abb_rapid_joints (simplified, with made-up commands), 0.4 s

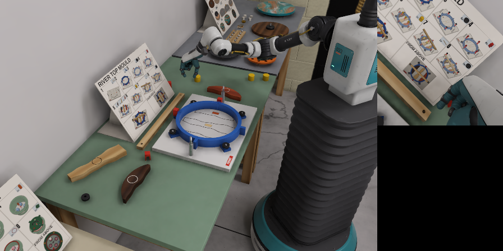R joints 12 53 106 30 -85 45, 468 -512 148, -1 1 -100, 81 -58 -1, 18, tips 15 24 124, 15 70 125, 7 44 74, -10 40 66, -21 39 59. Torso joints 371. Base. Camera 1060 811 970, -32 -72 -61, -91 41 -1
MoveAbsJ [12.3,53.0,105.7,29.9,-84.6,45.2], v10, fine, tool0;
g_MoveTo 18.4;
Set_thumb [15.3,23.5,124.2];
Set_index [15.2,70.3,125.4];
Set_middle [6.6,43.7,73.6];
Set_ring [-10.2,39.9,66.1];
Set_little [-21.2,39.1,59.3];
Set_torso [371.2];
Set_base [0.0,0.0,0.0];

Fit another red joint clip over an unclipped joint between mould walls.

MoveAbsJ [12.4,52.7,106.2,29.4,-85.2,45.3], v80, fine, tool0;
g_MoveTo 18.8;
Set_thumb [15.4,23.4,124.2];
Set_index [15.2,69.8,125.3];
Set_middle [6.6,43.8,73.8];
Set_ring [-10.3,40.1,65.6];
Set_little [-21.5,39.2,58.6];
Set_base [2.8,-39.6,2.6];
